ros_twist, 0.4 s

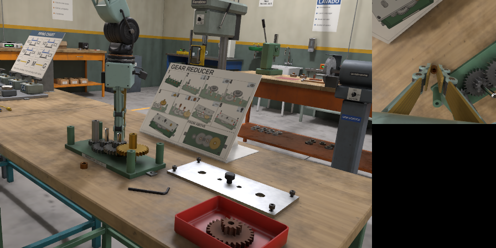R 730 7 33, 0 0 -100, -72 -70 0, 18. Base. Camera 37 -883 356, 74 63 -24, 66 -75 7

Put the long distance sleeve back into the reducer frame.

twist: {linear: {x: 0.001, y: 0.000, z: 0.065}, angular: {x: 0.00, y: 0.00, z: 0.00}}
gripper: {position: 0.000}
cmd_vel: {linear: {x: 0.000, y: 0.000}, angular: {z: 0.000}}
